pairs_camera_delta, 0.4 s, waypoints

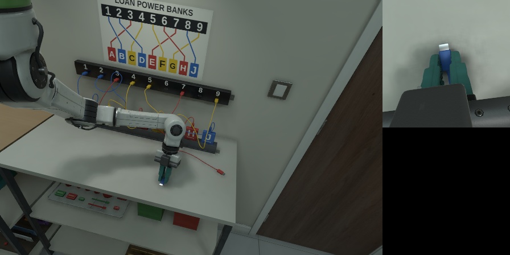R -113 209 848, -23 94 27, -94 -28 19, 15. Base. Camera 1549, 13 -81 -58

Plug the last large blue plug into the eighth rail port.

position x=+14 y=-88 z=-24 rotation rx=+8.7 ry=-20.9 rz=-5.6 grip=-15
